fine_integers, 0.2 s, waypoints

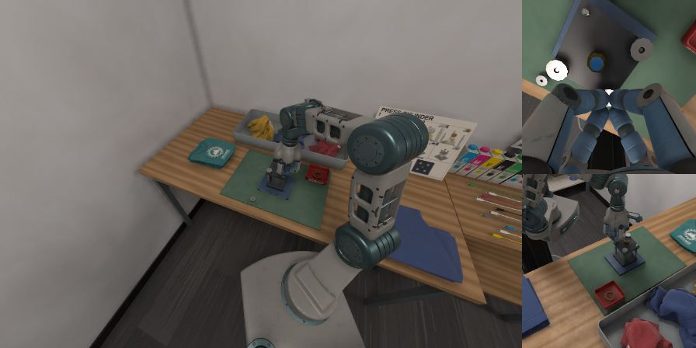R 485 -42 170, 0 0 -100, -72 -69 0, 6, tips 0 -13 158, 13 0 158, 0 12 158, -13 0 158. Base. Camera 16 149 734, 64 -12 -76, -18 -98 0
48504,-4155,16970,-28870,12338,-41,615,0,-1267,15773,1302,0,15772,0,1248,15767,-1289,0,15765,0,0,0

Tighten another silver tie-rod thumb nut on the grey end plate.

48547,-4121,16958,-28890,12308,-37,558,0,-1258,15711,1215,0,15748,0,1196,15704,-1308,0,15728,-4,0,-4
